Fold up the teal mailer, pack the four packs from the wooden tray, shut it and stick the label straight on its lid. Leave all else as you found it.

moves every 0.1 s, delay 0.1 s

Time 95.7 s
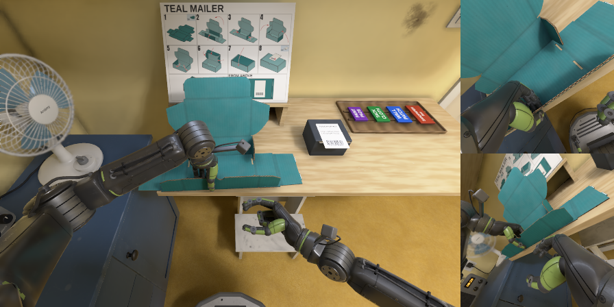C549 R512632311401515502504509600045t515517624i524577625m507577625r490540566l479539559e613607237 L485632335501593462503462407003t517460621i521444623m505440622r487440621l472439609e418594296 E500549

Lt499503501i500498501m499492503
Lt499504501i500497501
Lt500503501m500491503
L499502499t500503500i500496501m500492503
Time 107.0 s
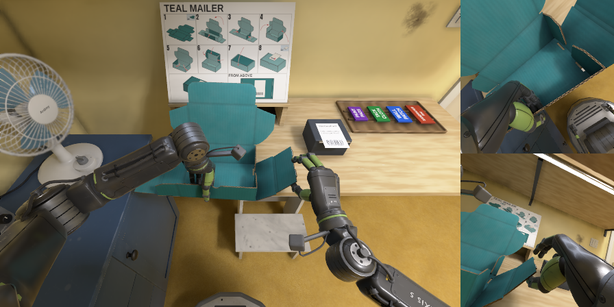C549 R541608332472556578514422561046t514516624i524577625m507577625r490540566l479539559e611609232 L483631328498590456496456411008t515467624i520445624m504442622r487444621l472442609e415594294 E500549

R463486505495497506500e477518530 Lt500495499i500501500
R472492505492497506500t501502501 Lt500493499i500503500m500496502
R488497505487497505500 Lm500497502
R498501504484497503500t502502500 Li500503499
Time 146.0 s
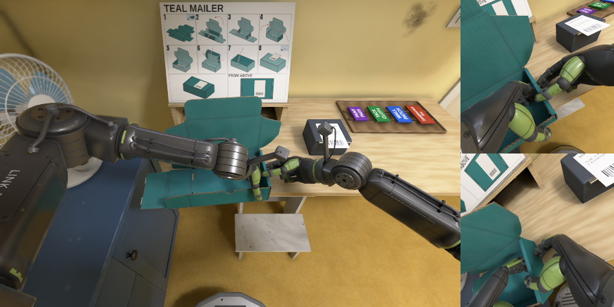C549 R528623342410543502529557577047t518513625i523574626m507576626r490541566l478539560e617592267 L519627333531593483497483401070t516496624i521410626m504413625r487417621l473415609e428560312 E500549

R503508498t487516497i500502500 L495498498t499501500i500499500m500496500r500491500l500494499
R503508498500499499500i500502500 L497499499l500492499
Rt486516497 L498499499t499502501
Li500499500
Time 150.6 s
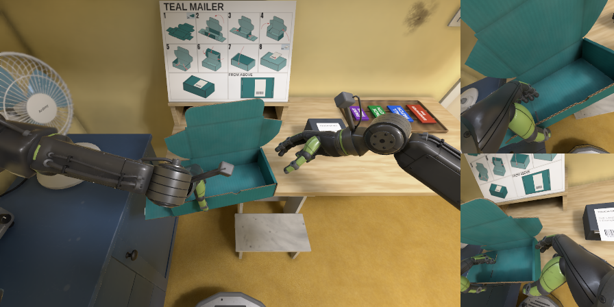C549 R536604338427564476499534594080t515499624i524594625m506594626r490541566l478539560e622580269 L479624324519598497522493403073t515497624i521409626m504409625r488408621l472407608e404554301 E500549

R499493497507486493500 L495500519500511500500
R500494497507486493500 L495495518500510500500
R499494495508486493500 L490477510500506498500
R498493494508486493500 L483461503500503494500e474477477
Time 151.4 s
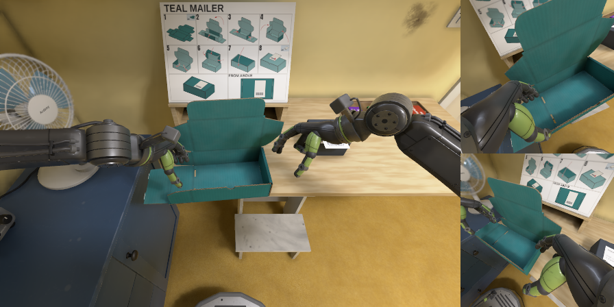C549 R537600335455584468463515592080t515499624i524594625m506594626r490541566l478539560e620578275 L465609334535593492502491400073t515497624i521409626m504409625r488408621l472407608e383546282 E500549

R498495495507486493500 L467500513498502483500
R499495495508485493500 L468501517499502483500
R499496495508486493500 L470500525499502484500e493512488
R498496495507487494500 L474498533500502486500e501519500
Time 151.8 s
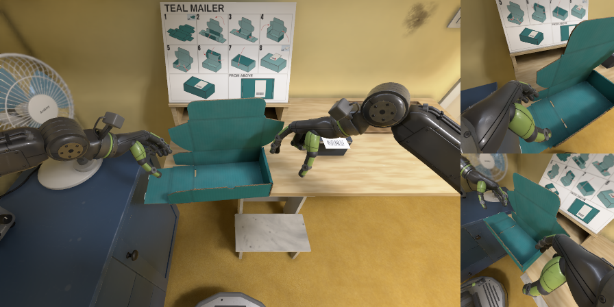C549 R537599333472591470445510583080t515499624i524594625m506594626r490541566l478539560e618577279 L451609341558581489496489401073t515497624i521409626m504409625r488408621l472407608e374549266 E500549

R493499498507486495500 L483496540500501489500
R489502500508485497500 L493495542500501493500
R487503501508485498500 L499496527
R487504501508486498500 L501498507500500499500
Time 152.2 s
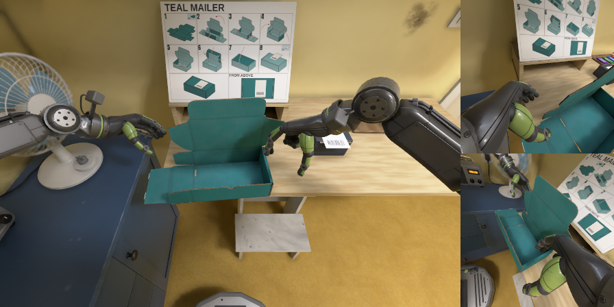C549 R534599333484596476428505570080t515499624i524594625m506594626r490541566l478539560e616577283 L445607358569571487492489401073t515497624i521409626m504409625r488408621l472407608e377556271 E500549

R487503500509486497500 L501498498
R486503500509485497500
R485504500508485498500
R485505501508486498500
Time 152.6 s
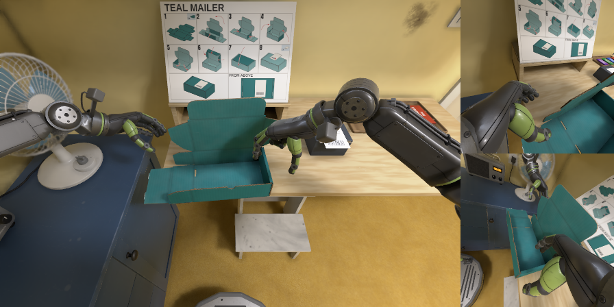C549 R527601334492599486414501552080t515499624i524594625m506594626r490541566l478539560e611578288 L445607358569571487492489401073t515497624i521409626m504409625r488408621l472407608e377557273 E500549

R486506502509486497500
R485506501509485497500
R483507500508485498500
R481509501508486498500
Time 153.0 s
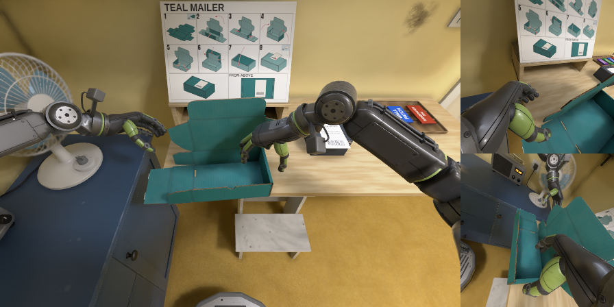C549 R521604335498600498405499531080t515499624i524594625m506594626r490541566l478539560e605580292 L445607358569571487492489401073t515497624i521409626m504409625r488408621l472407608e377557273 E500549

R477513502508486498500
R475515502507488498500
R483510500504493498500
R495503499
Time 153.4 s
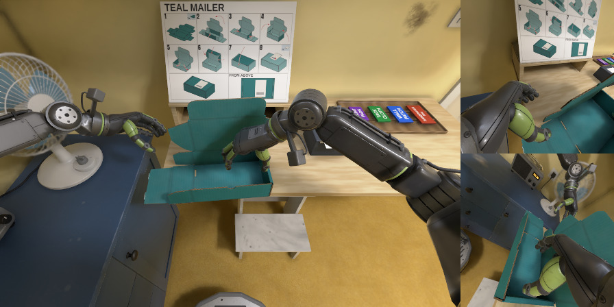C549 R511610336501600508401500512080t515499624i524594625m506594626r490541566l478539560e597583296 L445607358569571487493489401073t515497624i521409626m504409625r488408621l472407608e378557273 E500549

R501499499501500501500
hold
hold
hold
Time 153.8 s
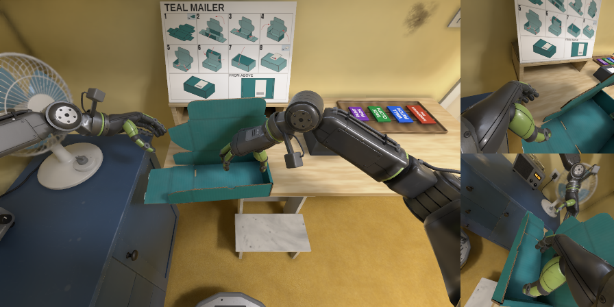C549 R510611337501600509401500511080t515499624i524594625m506594626r490541566l478539560e596584297 L445607358569571487492489401073t515497624i521409626m504409625r488408621l472407608e377557273 E500549

hold
R501499499
R502499499 L502499499
hold
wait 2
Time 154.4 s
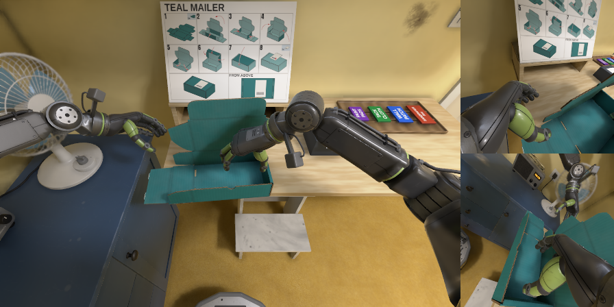C549 R510611337501600509401500511080t515499624i524594625m506594626r490541566l478539560e596584297 L445607358569571487492489401073t515497624i521409626m504409625r488408621l472407608e378557273 E500549

Lt500500501i500499500
Lt500504501i501495500m500498500r500508500l500501500
Lt500509500i502490500m501493500r500532490l502519503
Lt500512499i502490500m502488500r502548467l506545491
Lt500511498i502491499m502487500r503539450l507551465
Lr502518461l503530453
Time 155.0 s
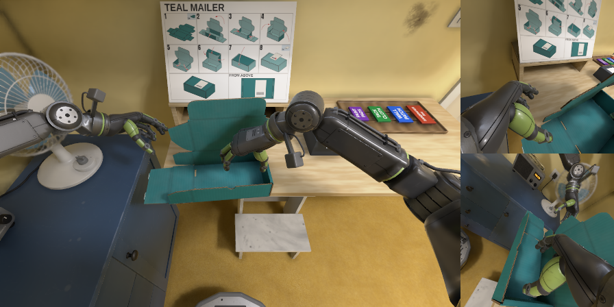C549 R510611337501600509401500511080t515499624i524594625m506594626r490541566l478539560e596584297 L445607358569571487492489401090t515506624i523399626m505402626r488442609l475431610e378557273 E500549

Ll501508466
Ll500497486
Li500498499r500500498l501500497
Lr500500498l501500498
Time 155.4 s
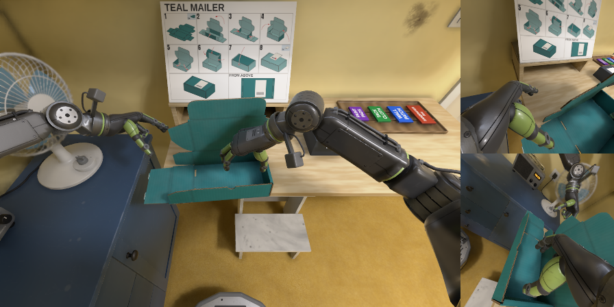C549 R510611337501600509401500511080t515499624i524594625m506594626r490541566l478539560e596584297 L445607358569571487492489401096t515512623i524396625m506394625r490460570l479461564e378557273 E500549

Lr500500498l500500498
Lr500500498l500500498
Lr500500498l500500498
hold
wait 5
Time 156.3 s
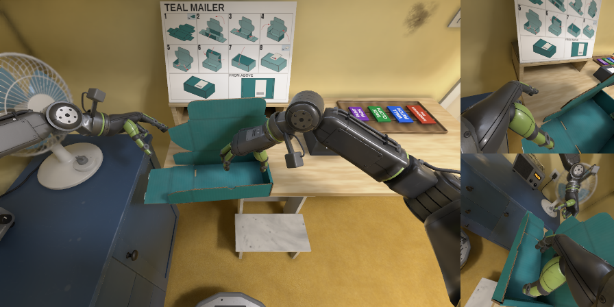C549 R510611337501600509401500511080t515499624i524594625m506594626r490541566l478539560e596584297 L445607358569571487492489401096t515512623i524398625m506394625r490460567l479461560e378557273 E500549

hold
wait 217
R501500499 L501499500t500497501i500501500m500501500
R500504500 L500503504t500483502i500512501m500512500
R500509502500499500500 L500507509500499500500i500511500
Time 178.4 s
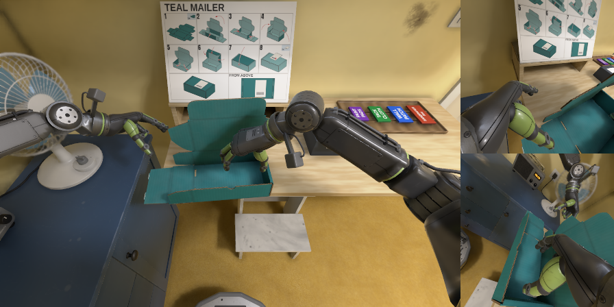C549 R510611337501600509401500511080t515499624i524594625m506594626r490541566l478539560e596584297 L445607359569571487492489401096t515512623i524397625m506394625r490460567l479461560e378557273 E500549

R500512502 L500509510500498500500m500511500
R499512502 L501509510t500492499i500507499m500512500
R499512502500499500500 L503510509t500490500i500511500m500512500
R499513502 L503510508500499501500t500489500i500512500m500512500
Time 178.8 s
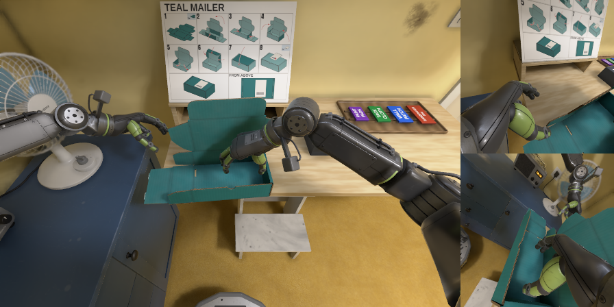C549 R510616338501600509401500510080t515499624i524594625m506594626r490541566l478539560e595586296 L445611363569571488494489401070t515494625i524410625m506409626r490460567l479461560e380559276 E500549

R500513502 L505510508500498501500t500489500i500512500m500512500
R500512502e498502499 L506511507t500491500i500510500m500511500
R499513502501499500500e498502500 L507512505t500495499i500504500m500504499r500499499l500500499
R499513502 L508511505501499500500t500499500i500503500m500503500l501500500
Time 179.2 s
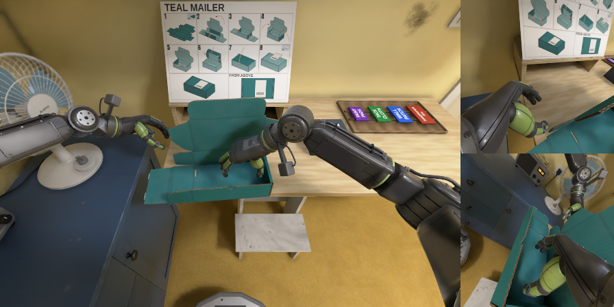C549 R509622339501600508400500509080t515499624i524594625m506594626r490541566l478539560e594588295 L447617367569572489495489401041t515481625i524425626m506425626r490460567l479461560e383562280 E500549

R499512501 L510511503t500494499i500504499m500504499l500500499
R499511501 L510509502t501485497i499509498m500509498r500500497l500500498
R499511501500499500500 L510510502t500497500i500502500m500502500r500501500l500500501
R500510502 L510510501t500505501i500497501m500497501r500500501l500500501
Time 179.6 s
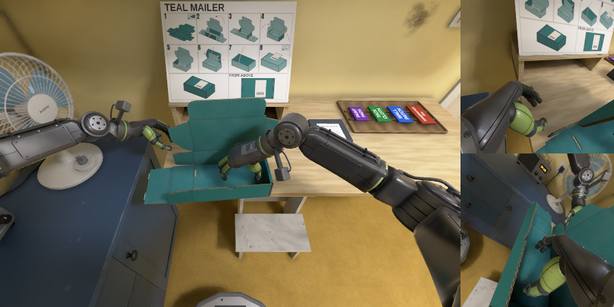C549 R508628340501600509400500508080t515499624i524594625m506594626r490541566l478539560e593590295 L450622369569571490496490401028t515474624i523431625m506431624r490460565l479461559e386564283 E500549

R500509502 L511508500
R500507501 L509507499500499500500e506500507
R500505500 L507505499
R500503500 L505501499
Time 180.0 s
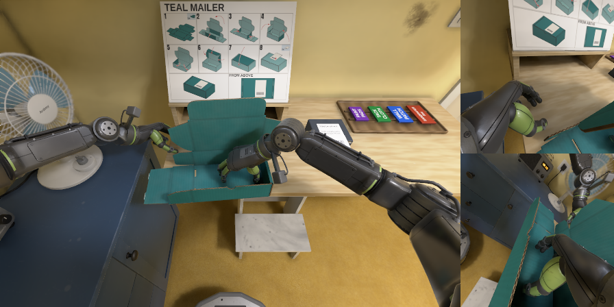C549 R508632342501600509400500507080t515499624i524594625m506594625r490541566l478539560e592591295 L454626370569571490497489401035t515478624i523428625m506428625r490460566l478461560e388566285 E500549

R500503499500499500500 L503501499
hold
L500499500
hold
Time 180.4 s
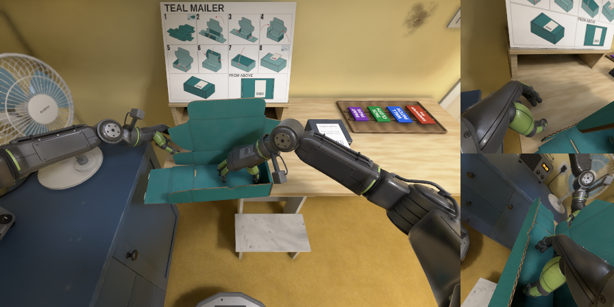C549 R507632342500600509400500507081t515498624i524594625m506594626r490541566l478539560e591592295 L455627370569571490497489401035t515478624i523428625m506428625r490460566l478461560e389566287 E500549

hold
R501503499t500502500
Ri499501500
Rm501500500
Rt500502501i499502501 L501498499
hold
Rt500503501i500502500
Ri500504499
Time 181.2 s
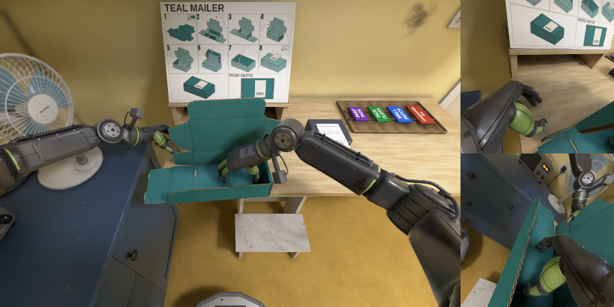C549 R507632342500600509400499506080t515499625i523594626m507594625r490541566l478539560e591592295 L455627370569571490497490401035t515478624i523428625m506428625r490460566l478461560e389566287 E500549

R501505499t500506501i500499500m499497500r500500499l501500499
R501508499t500512501i500497501m499495500r500500497l501500497 L500499500
R501510499t500515501i500495501m500494500 L500499497
Rt500514501r500500497l501500497 L501499492
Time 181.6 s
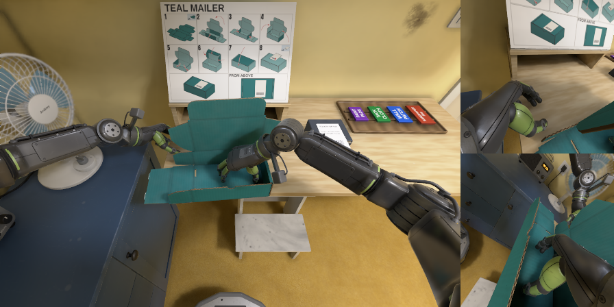C549 R507632342500600509400500507081t515498625i523595626m506593625r490541565l479539559e591592295 L455627370569571490497490401035t515478624i523428625m506428625r490460566l478461560e389566287 E500549

Rt500513501m500499500r500500497l501500498 L501499488
Rt500511501i500496500m500501500l500500498 L501499485500499499500
Rt500509501i500497500m500502500r500500497l500500498 L501499481501498499500
Rt500507500i500498500m500503500l500500498 L503499478501498499500
